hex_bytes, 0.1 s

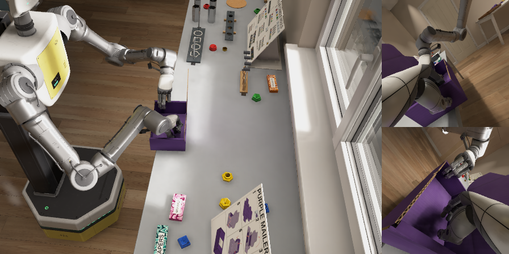R -43 1246 1074, 35 94 -1, 14 -4 99, 29, tips 15 28 134, 26 73 135, 6 74 135, -11 44 71. L -110 1226 1242, 0 95 -31, 2 31 95, 7, tips 17 -39 133, 25 -63 135, 7 -62 135, -11 -46 61. Base. Camera 2056, 1 74 67, 100 -2 0

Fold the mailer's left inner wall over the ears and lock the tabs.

7CD8098107F77F9804B74800800800800800800800800800800800800800800800800800800F6580080080080080080080080080080080080D800800800
